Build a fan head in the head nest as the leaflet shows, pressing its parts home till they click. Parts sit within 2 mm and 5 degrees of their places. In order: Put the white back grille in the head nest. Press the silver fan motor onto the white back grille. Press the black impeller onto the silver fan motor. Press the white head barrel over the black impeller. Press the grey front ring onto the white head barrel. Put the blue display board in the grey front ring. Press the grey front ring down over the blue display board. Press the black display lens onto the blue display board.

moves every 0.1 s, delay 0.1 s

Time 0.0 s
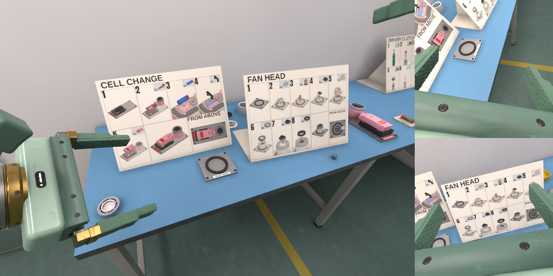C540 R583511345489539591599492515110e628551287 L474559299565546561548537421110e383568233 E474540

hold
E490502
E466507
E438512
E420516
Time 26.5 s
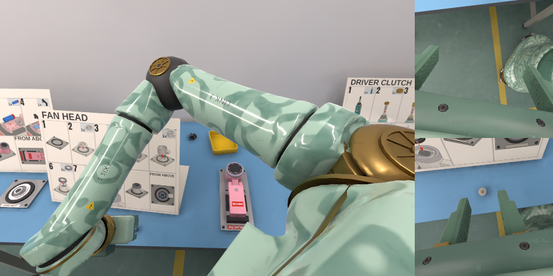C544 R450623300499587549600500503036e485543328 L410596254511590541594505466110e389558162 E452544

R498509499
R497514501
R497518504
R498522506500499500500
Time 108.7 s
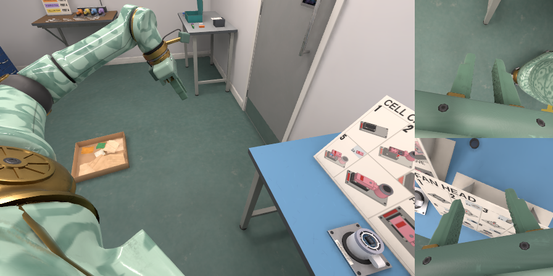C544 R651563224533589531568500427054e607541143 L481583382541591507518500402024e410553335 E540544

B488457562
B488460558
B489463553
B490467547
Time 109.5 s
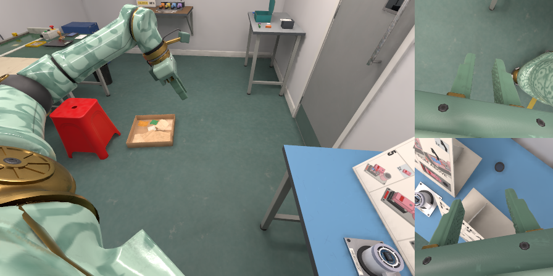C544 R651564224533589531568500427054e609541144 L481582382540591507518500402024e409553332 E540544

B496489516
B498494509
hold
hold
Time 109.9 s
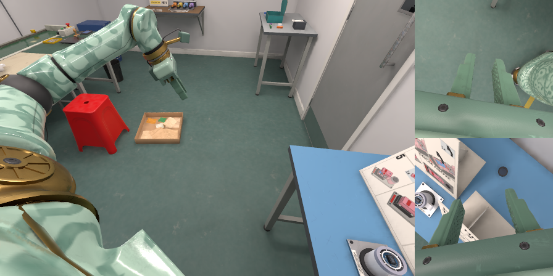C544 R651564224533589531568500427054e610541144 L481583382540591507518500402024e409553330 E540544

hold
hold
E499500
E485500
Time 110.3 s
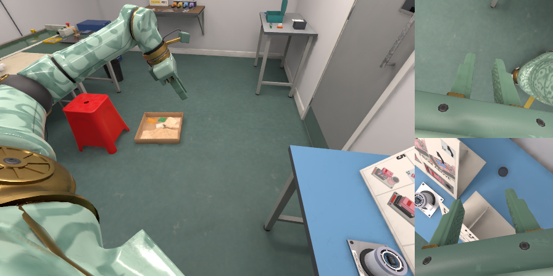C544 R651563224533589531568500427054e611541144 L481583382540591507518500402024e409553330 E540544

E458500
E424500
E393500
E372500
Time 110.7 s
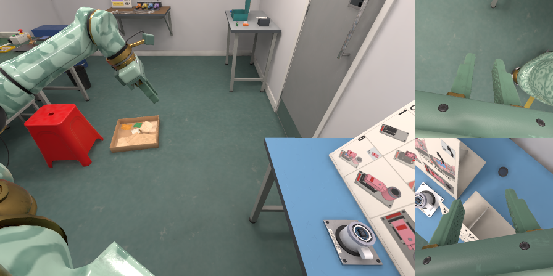C544 R649563254527589537581500442054e626541167 L451583374538591515537500407024e390553309 E528544

E365500
E372500
E393500
E427500
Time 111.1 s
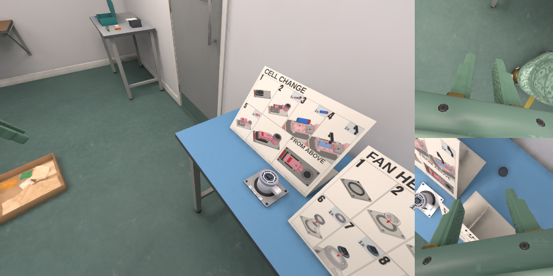C544 R613563329503589545600500494054e640541243 L381583325524591533581500441024e365553237 E496544

hold
hold
hold
hold
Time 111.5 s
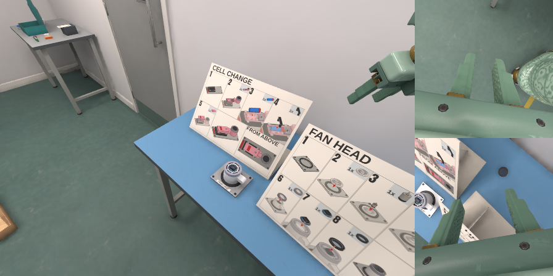C544 R593563348494589545599500513054e635541269 L366583301518591537591500458024e366553212 E485544

hold
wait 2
R504509504500499500500
R509520510499497500500
R513531515499496500500
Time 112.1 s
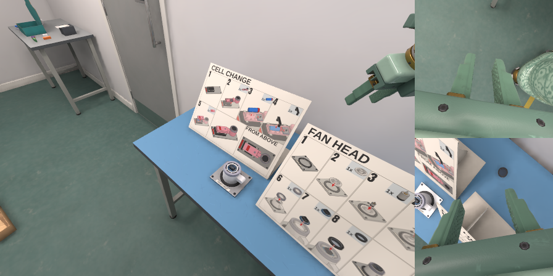C544 R594566350493589545599500515054e635542269 L366583300518591537591500458024e366553211 E485544

R515538518499495500500
R516541518499495500500
R514542517499496500500
R512544516
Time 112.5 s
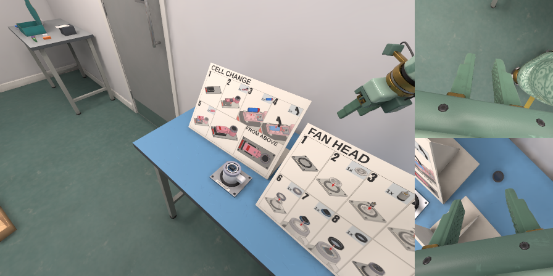C544 R600585358490591541597500523054e634543270 L366583300518591537591500458024e366553211 E485544

R511546514500499500500
R509547512500499500500
R506547511500499500500
R504547510
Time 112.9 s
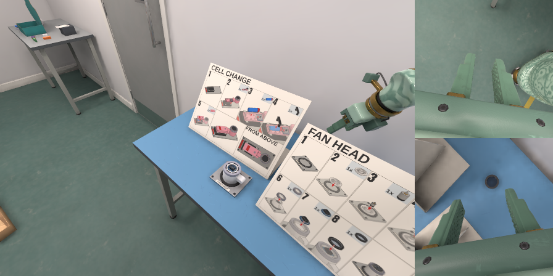C544 R604606364490591540597500525054e633542275 L366583300518591537591500458024e366553211 E485544

R502548510500500500500
R501546509
R500543508500500500500
R499535506
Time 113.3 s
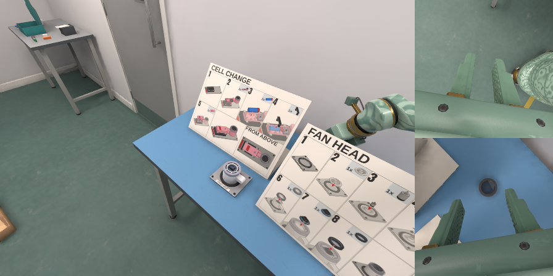C544 R605624368490591539597500525054e629543282 L366583300517591537591500458024e366553211 E485544

R498526504
R499514502
hold
hold
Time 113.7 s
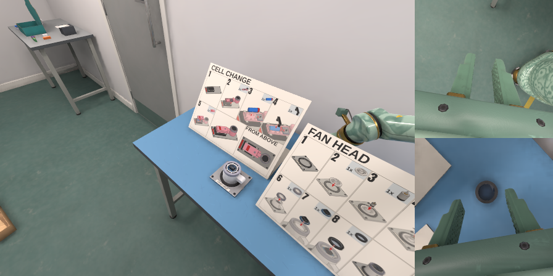C544 R605633369490591540597500525054e626546288 L366583300518591537591500458024e366553211 E485544

hold
R499506502
R499512503
R500516504
R500518505500501500500
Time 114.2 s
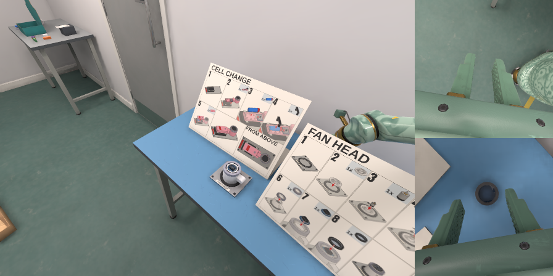C544 R604636370490591540597500525054e625546290 L366583300518591537591500458024e366553211 E485544

R499518507
R498517507
R498512505
R499506503
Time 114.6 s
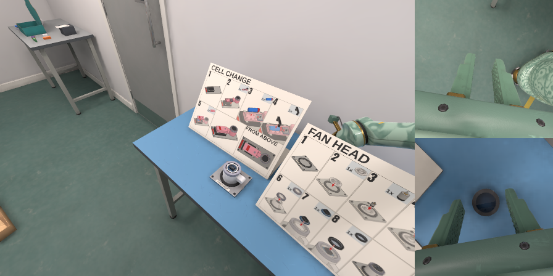C544 R604644373490591539597500524054e620550295 L366583300518591537591500458024e366553211 E485544

R500502501
hold
hold
R500499500500500500470
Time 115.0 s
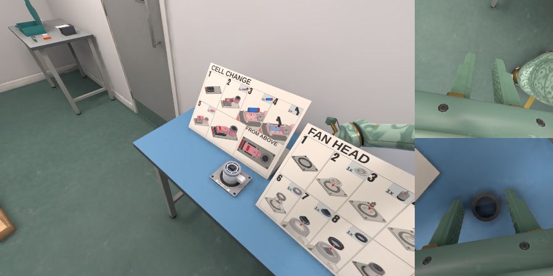C544 R604646374490591540597500524054e619551296 L366583300518591537591500458024e366553211 E485544

hold
hold
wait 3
R501497499
R501494499
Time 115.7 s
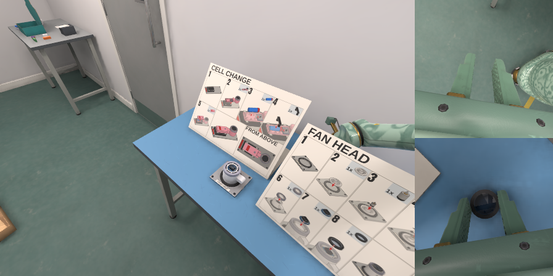C544 R604645374490591540597500524036e619551296 L366583300518591537591500458024e366553211 E485544

R500491499
R500490499
R500493500
hold
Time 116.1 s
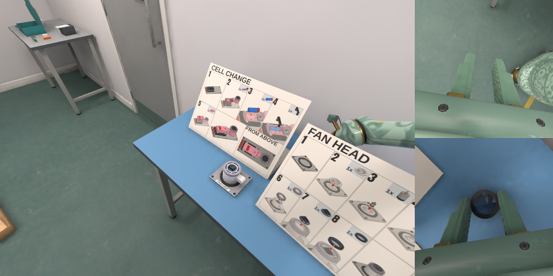C544 R604642374490591540597500524036e621549294 L366583300518591537591500458024e366553211 E485544

hold
hold
R500486497
R499472495499499500500
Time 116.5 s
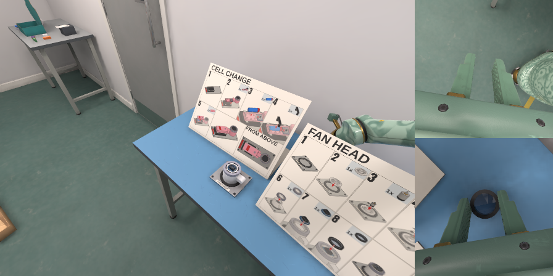C544 R604640373490591540597500524036e622548293 L366583300518591537591500458024e366553211 E485544

R498458493498499500500
R497450492
R495446492498499499500
R493445491
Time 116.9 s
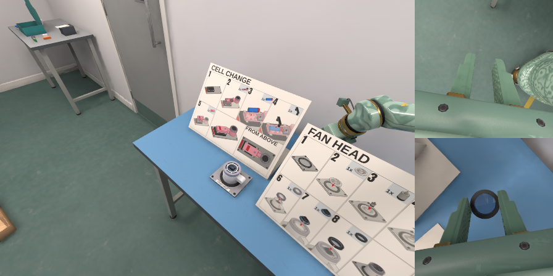C544 R602620370490592538597500525036e627543285 L366583300518591537591500458024e366553211 E485544

R491445492
R489446492498499500500
R485447492
R480448492
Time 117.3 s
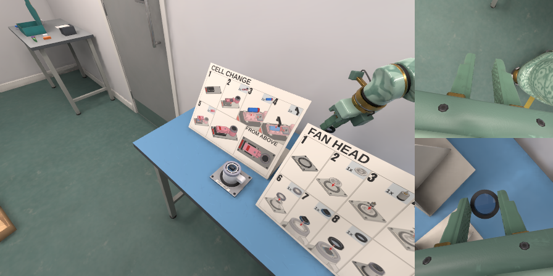C544 R598599367490593537597500526036e630540281 L366583300518591537591500458024e366553211 E485544

R472453493500500500500
R464460494501500500500e494486509 Le500500499
R456469495502500500500e492484513
R450479495502500501500
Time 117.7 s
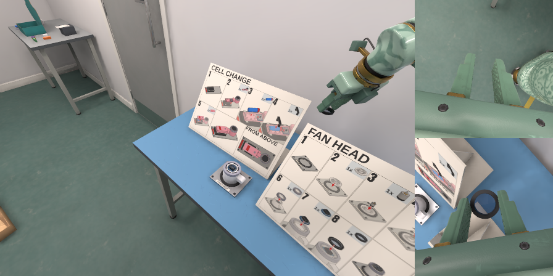C544 R585580365490592538597500525036e629536282 L366583300518591537591500458024e366553211 E485544

R447493495502501501500
R447503494502501501500
R448514492501501501500
R451522490501502501500e479493524
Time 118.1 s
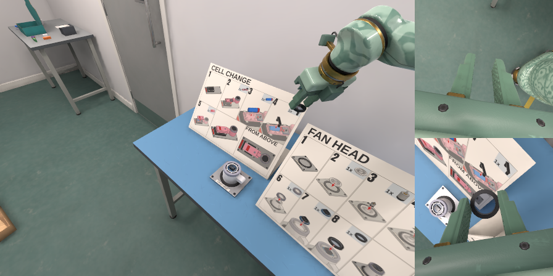C544 R559579362490591541597500524036e621531294 L366583300517591537591500458024e366553211 E485544

R456530488500502500500e478497525
R460534488499502500500
R464539488499502500500
R467541489499501500500
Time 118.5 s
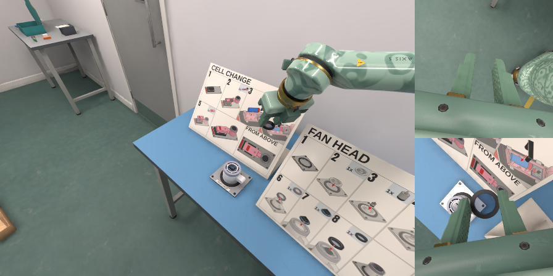C544 R543592358492591541598500520036e613530302 L366583300518591537591500458024e366553211 E485544

R469544489499501501500
R470545490499501501500
R473544491500501500500
R476542493e473519516
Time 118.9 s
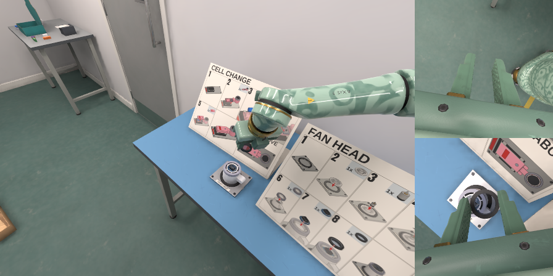C544 R528613353493591540598500519036e598540313 L366583300517591537591500458024e366553211 E485544

R482535496
R488526498
R495514499
R499505499
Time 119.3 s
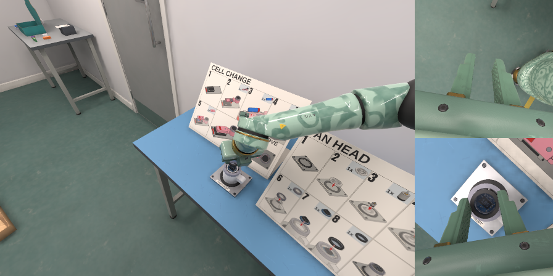C544 R522625351493591540598500519036e592545317 L366583300518591537591500458024e366553211 E485544

hold
hold
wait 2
R501499501
hold
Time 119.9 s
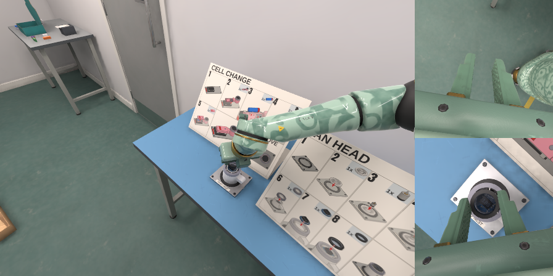C544 R522625351492591540598500519036e591546317 L366583300518591537591500458024e366553211 E485544

R501499500
hold
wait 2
R500503499
R499506497499500500500
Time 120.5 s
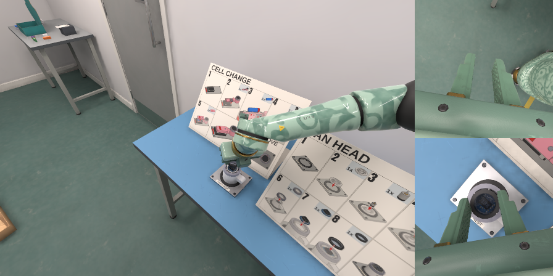C544 R523625352492591540598500519036e591546317 L366583300518591537591500458024e366553211 E485544

R499508498
R500508499
R500508499
R500508499
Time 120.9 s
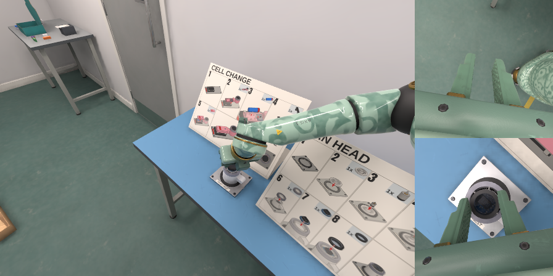C544 R522629351493592539598500519036e590548317 L366583300518591537591500458024e366553211 E485544

R500508500
R500508500
R500511499500500501500
R501513500
